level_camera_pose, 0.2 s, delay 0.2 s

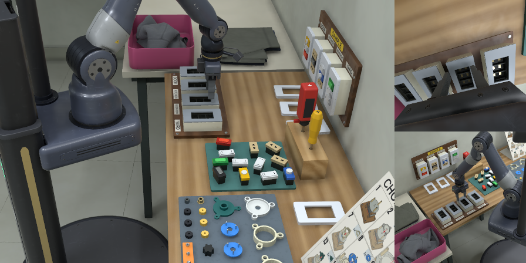R 58 864 1454, -1 100 0, 8 1 -100, 51. Base. Camera 943, 1 58 82, 100 -2 0
R515716613499600500508501400051 B500500500

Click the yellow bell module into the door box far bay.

R522716583499600500509500400051
